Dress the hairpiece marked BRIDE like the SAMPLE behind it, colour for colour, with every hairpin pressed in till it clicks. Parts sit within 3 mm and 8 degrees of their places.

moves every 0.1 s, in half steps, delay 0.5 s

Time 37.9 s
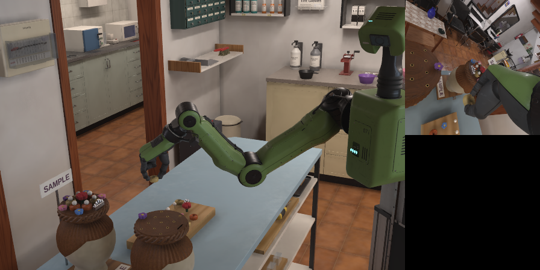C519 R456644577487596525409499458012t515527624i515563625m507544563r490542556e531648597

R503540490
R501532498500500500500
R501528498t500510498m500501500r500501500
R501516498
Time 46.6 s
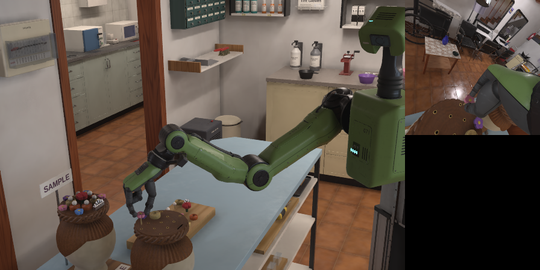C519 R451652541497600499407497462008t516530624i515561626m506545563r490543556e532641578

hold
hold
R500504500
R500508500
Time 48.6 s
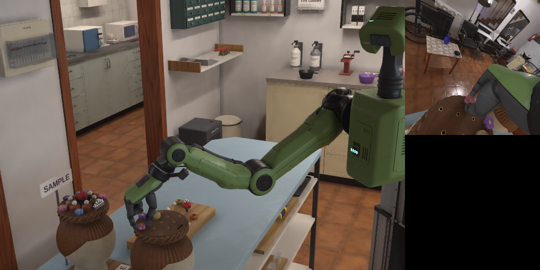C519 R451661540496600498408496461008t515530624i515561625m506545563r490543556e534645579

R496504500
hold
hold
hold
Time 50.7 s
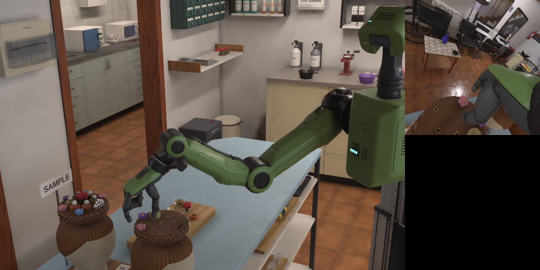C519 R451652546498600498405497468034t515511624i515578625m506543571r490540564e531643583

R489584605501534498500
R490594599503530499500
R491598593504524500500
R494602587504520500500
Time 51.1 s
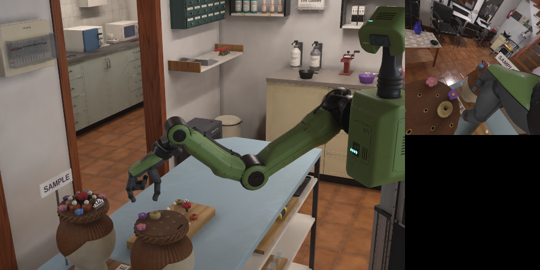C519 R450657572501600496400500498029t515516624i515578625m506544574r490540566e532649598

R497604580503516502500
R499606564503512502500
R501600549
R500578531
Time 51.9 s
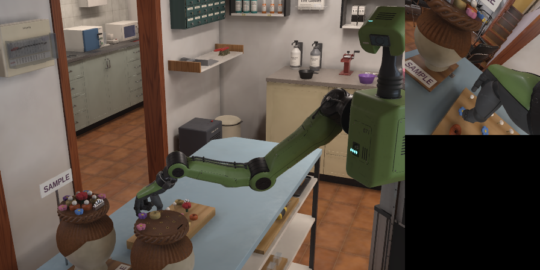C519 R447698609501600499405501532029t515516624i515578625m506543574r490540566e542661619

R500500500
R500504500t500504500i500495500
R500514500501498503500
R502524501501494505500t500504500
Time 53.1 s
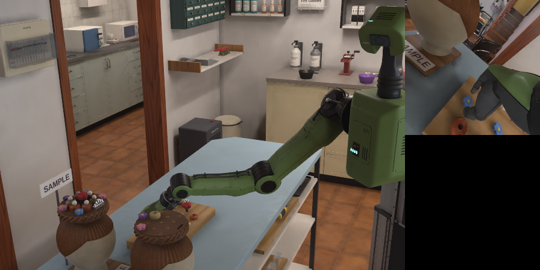C519 R447714612497600501404497528020t515522624i516571625m506543574r490540566e545664619

Ri500495500
Rt501505500i501494500
Rt501506500i500499500
Rt501506500
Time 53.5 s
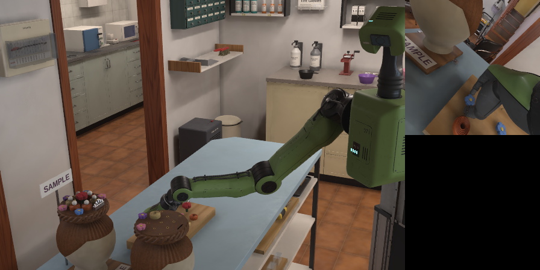C519 R447715612497600501404497527015t515524624i516566625m506543574r490540566e545664619

Rt502511497i502488496m500500499
Rt503521493i504477492m500500497r500500497
Rt504529489i506469487
R502492501t503526491i504473489m500500497r500500497
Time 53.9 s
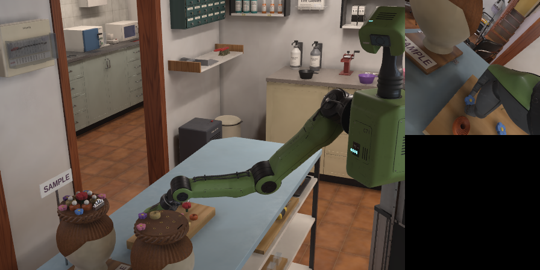C519 R447715612497600500404497527011t514527625i515563626m506543574r490540566e545664619

R502476501500502500500t504528489i505472487m500500497r500500497
R500456500500504500500t503521493i503479492m500500497
R500438500500506500500t504513496i501487495m500500497r500500497
R501418494500506500500m500500497r500501497
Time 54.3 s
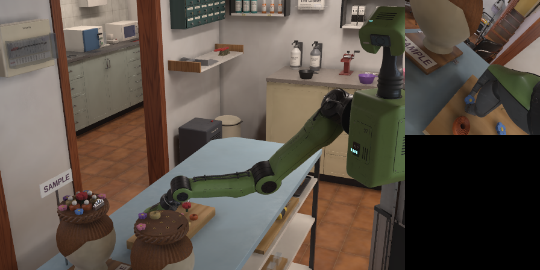C519 R447715612497600500404497527008t514529624i516561626m506544572r490540564e545664619

R501394482m500500497
R504380470500500500500t503516496i501486495m500500497r500501497
R507376457500496500500t503518495i502483494m500500497r500501498
R511382446500490500500t504521493i503480492m500501498
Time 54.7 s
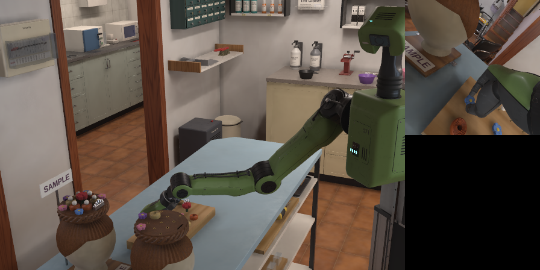C519 R447709612497600501404497529008t513529624i515561626m506544569r490540561e545663620

R514384438500486500500t504524492i504478491m500501498r500501499
R519390430500480500500t504527491i504475490
R523394423500476500500t505529489i505473488
R529404412500470500500t504526491i504476490
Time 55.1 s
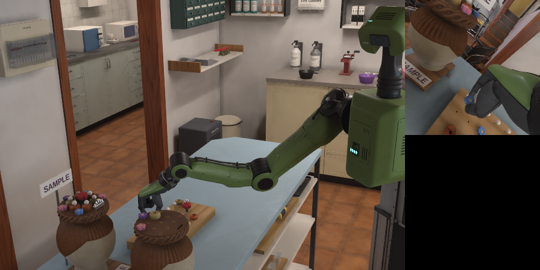C519 R448686608497600501405497531009t514528624i516561625m506544565r490542557e541659619

R534416404501466498500t504523492i504478491
R540440398501462498500t503514496i502486495
R543470397501462498500t503513497i501487496
R536502417500470500500
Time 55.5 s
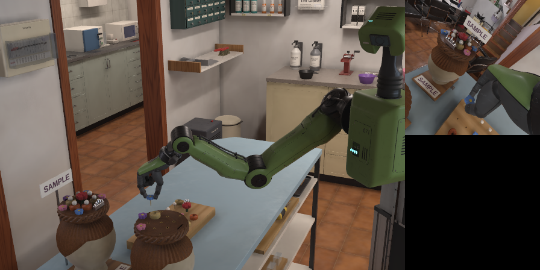C519 R451662594496600500402496519009t514529624i516561625m506545563r490543556e535654610

R521526450498484499500t502514496
R508532479498494499500
hold
R501506498
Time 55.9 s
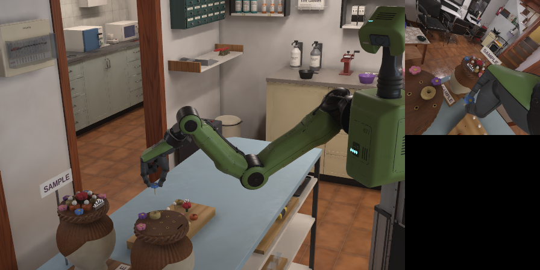C519 R458647576496600500400496497009t514529624i516561625m506545563r490543556e532650599

hold
hold
hold
R498510499
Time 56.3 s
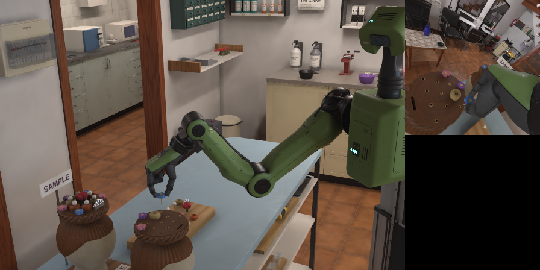C519 R463650565497600499402497482009t515529624i516561626m506545563r490543556e536653592

R497520498
R498524499
R498518499
R500512500
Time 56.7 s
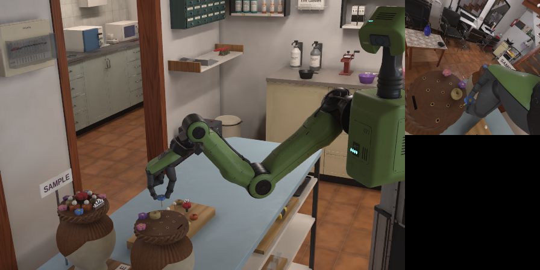C519 R463651564497600499402497482009t515529624i516561626m506545563r490543556e536653592

hold
hold
R500498500
hold
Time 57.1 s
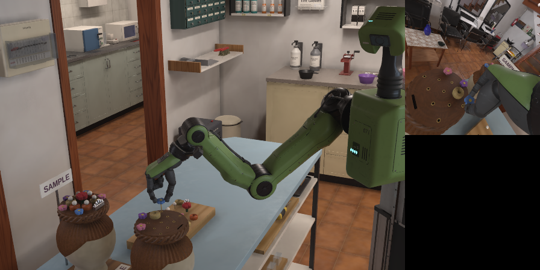C519 R462654564497600499402497482009t515529624i516561626m506545563r490543556e538655592

hold
R500502500
R500506500
R500512500
R500512500
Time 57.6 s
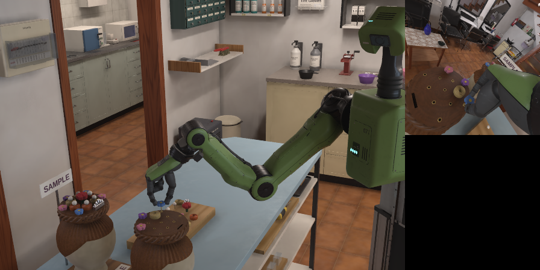C519 R462655564497600499402497482009t515529624i516561626m506545563r490543556e538656593

R500512500
R500516500t502517495i502482493
R500518500t502520494i503479492
R500516500t503523492i504477490
R500516500t504526491i505475490
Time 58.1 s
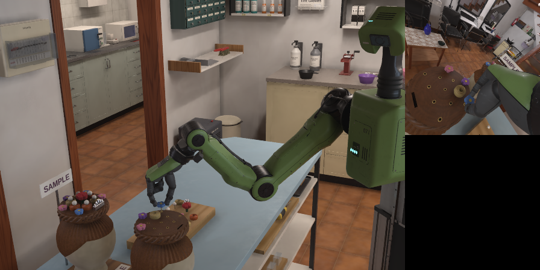C519 R462657564497600499402497482009t515529624i516561626m506545563r490543556e538657593

R500518500t504529489i505473487
R500522500i505473488
R498524499
R500522500
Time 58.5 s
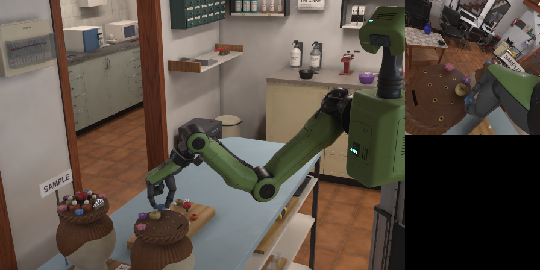C519 R462659564497600499402496482009t515529624i515561625m506545563r490543556e539658593

R500524500
R498528499
R497534501
R497538501
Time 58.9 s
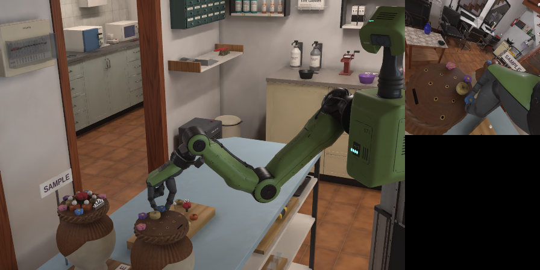C519 R462661564496600499402496482008t514529624i517561625m506545563r490543556e540659593

R496504500501500498500
hold
hold
hold
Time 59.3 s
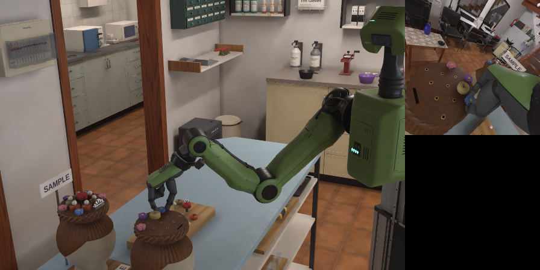C519 R463661564496600498402495482008t513530624i517561626m506545563r490543556e540659593

hold
hold
R500506500t503517495i502483494
Rt500503499i500497499
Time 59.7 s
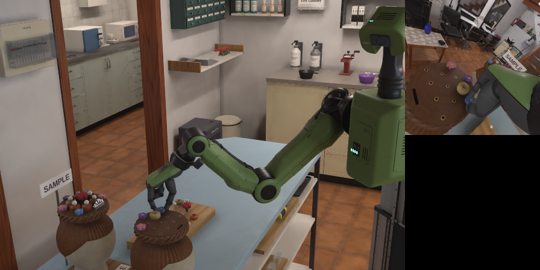C519 R462661564497600499402496482008t513529624i517560626m506545563r490543556e540658593

Rt500499500i500501500
Rt500497500i500502500
Rt501496500i500503500
R499502502t501493500i500507499m500500502r500499502
R500486500t502484501i499516499m500499506r500499505
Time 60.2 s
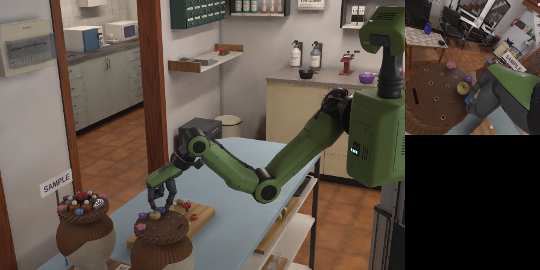C519 R463661564496600499402496482010t512529624i517562626m506545563r490543556e540659593

R499468506498504499500t503483501m500498507r500499505
R492454533497516501500t502492501i499508500m500499507r500499506
R485460568496532500500t501500500i499501500m500500506r500499505
R478492596494542499500t500504500r500499504
R473530607495548497500r500499503
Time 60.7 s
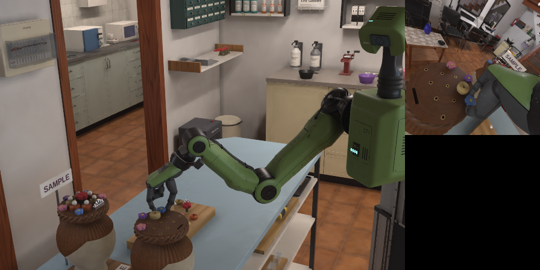C519 R463660564497600499402497482020t513522624i517570625m506544565r490542558e540658593

R473560607496546495500i500499500m500500501
R477572601498542496500r500500501
R484582593499536497500
R490586592501532498500
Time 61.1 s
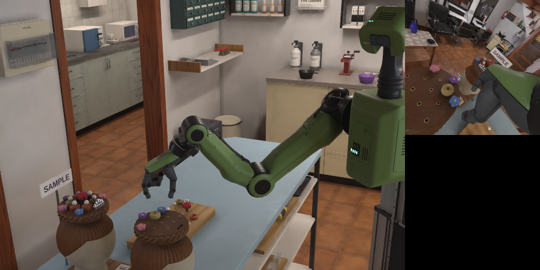C519 R460654576496600496400496503031t515515624i515578625m506543573r490541564e536655601

R495590590503528499500
R499592588503524499500
R505592585504522498500
R511590583504520498500
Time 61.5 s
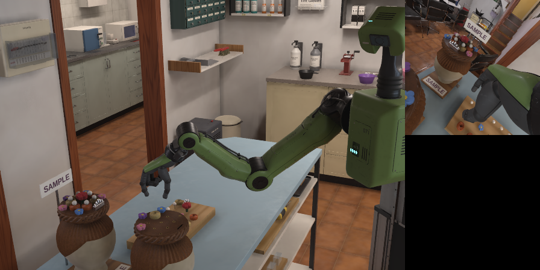C519 R455668598498600494406500533029t515516624i515577625m506543574r490540566e539658615

R517586577504518498500
R519578570504514500500
R516560551503510499500
R512542535
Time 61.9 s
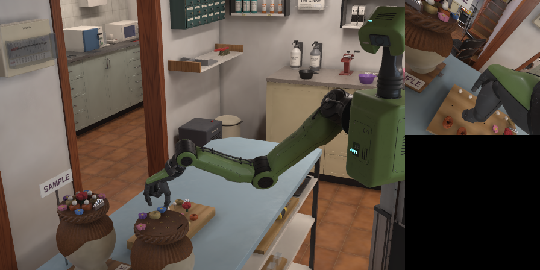C519 R455688616499600497414501551029t515516624i515577625m506543574r490540566e545662626

R507520516
hold
R500498500500500500500
hold
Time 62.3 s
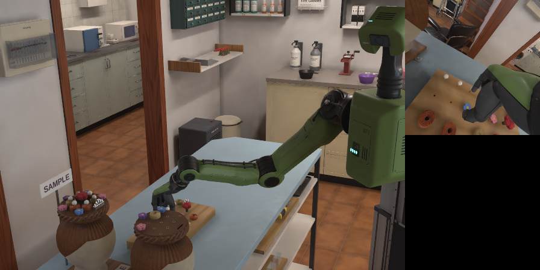C519 R458705631500600499420500560029t515516624i515577625m506543574r490540566e551664633

R500502500t500504500i500496500
R500512500502494501500t500505500
R502522501502490504500i500496500
R502530501502488504500t500504500i500496500
R499532502502490504500t500504500i500496500
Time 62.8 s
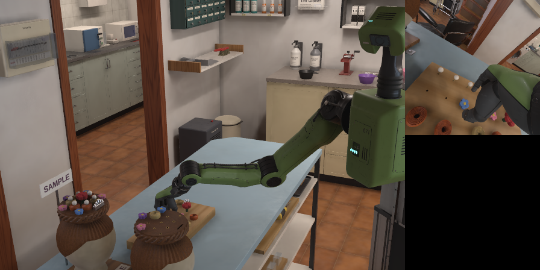C519 R459707633500600500420500560029t515516624i515577625m506543574r490540566e552665634

R498526499501492503500t500504500i500496500
R501516498500496500500t500504500i500496500
R501508498t500504500i500496500
R500502500t500504500i500496500
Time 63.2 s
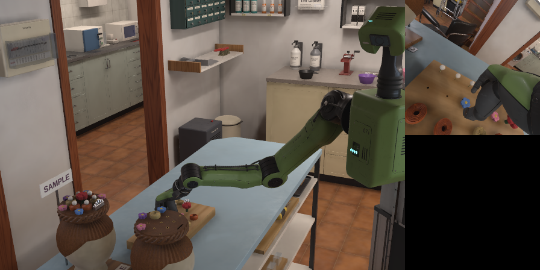C519 R459711633498600501417498556022t515521624i515573625m506543574r490540566e554666634

Rt500505500i500496500
Rt500505500i500496500
Rt500505500i500496500
Rt500505500i500496500
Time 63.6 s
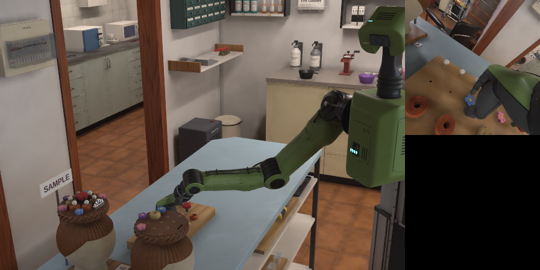C519 R459715633497600501415497553015t515525624i516568625m506543574r490540566e554667634

Rt501507498i501494498r500500499
Rt501517494i502484494m500500497r500500497
Rt503527489i504475489
Rt503528489i504475489m500500497r500500497
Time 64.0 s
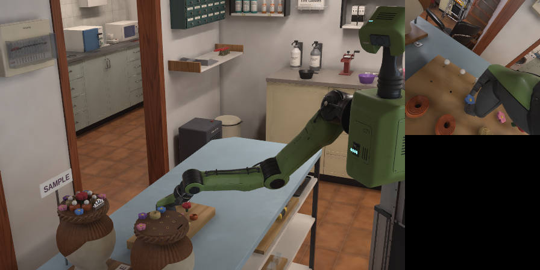C519 R459715633498600501415497553010t515528625i516564626m506543574r490540566e554667634

R500498500i505474489m500500497r500500497
R500484500500502500500m500500497r500500497
R500464500500506500500t506526490m500500497r500500497
R498444499500508500500m500500497r500500497
R498430492500510500500
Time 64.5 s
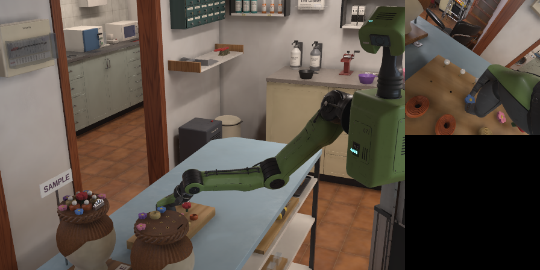C519 R459715633498600501415497553007t515531624i515562625m506543571r490540564e554667634

R495412474497506501500m500500497r500501498
R489398452497500501500
R487394432496494500500
R488396418493488500500t503527489m500501498r500501499
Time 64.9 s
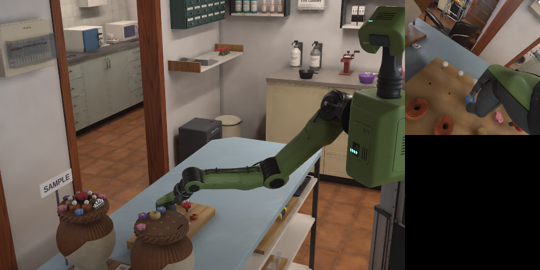C519 R459710633498600502417497555007t515531624i515562625m507544568r490540560e553665635

R489402409493480500500
R491408406494476499500
R496412402496472500500m500501499r500501499
R498416398496468500500
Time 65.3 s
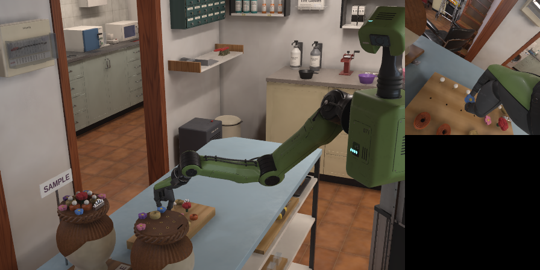C519 R457691626497600500418498557007t516531624i515562625m507544565r490541558e547662631

R501420393497464501500
R504424391497462501500
R509428387499460502500
R512432382501456503500
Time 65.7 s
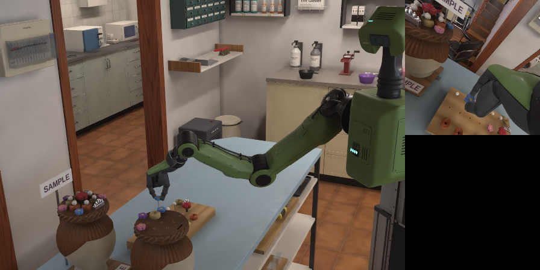C519 R455673609497600495412500547007t516531624i515562625m507545563r490542557e541659622

R516444379502452504500
R521454375504450505500t502526490
R526470371504450505500
R528484370505448503500
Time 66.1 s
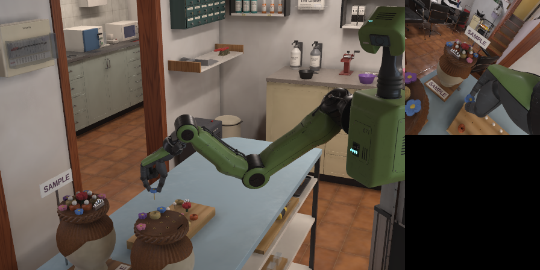C519 R455653584499600492402500519008t516531624i515562625m507545562r490543556e533651603

R528512379505452503500
R527534395505460503500
R521546433502474501500
R510544471500488500500
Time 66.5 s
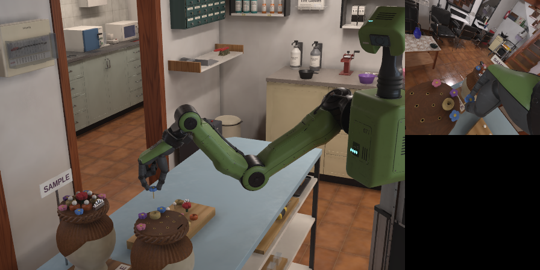C519 R458643562498600494401498488008t516531624i515562625m507545562r490543556e531646590

R502530492
hold
hold
R503500499500500500500
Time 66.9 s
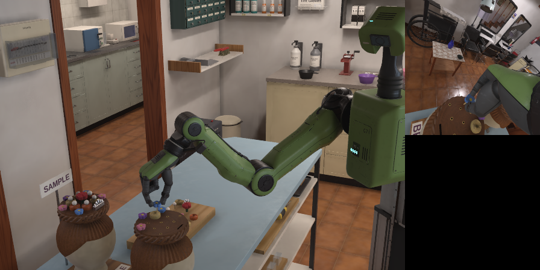C519 R464645535497600498412497452008t516531624i515562625m507545562r490543556e537645573

R502502501
R502508501
R502514501
R502516501
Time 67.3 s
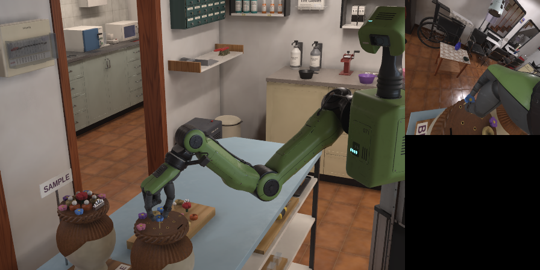C519 R465650533497600498413497450008t515531624i515562625m507545562r490543556e538647573

R502514501
R502514501
R500512500
R500508500
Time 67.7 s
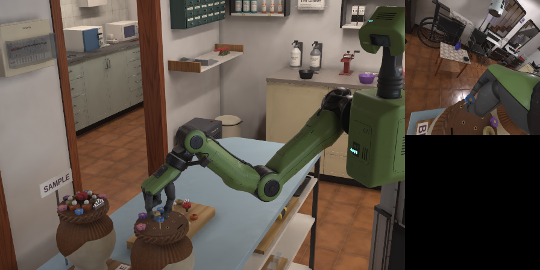C519 R465652533497600498413497450008t515531624i515562625m507545562r490543556e539648573

Rt501526490
hold
hold
R500502500
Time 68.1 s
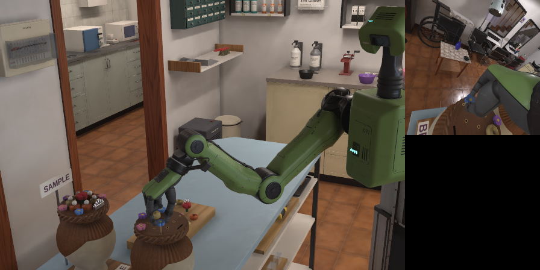C519 R466654534497600498413497450008t515531624i515562625m507545562r490543556e540649574

R500506500
R500510500503498499500
R501512498503496499500
R501512498
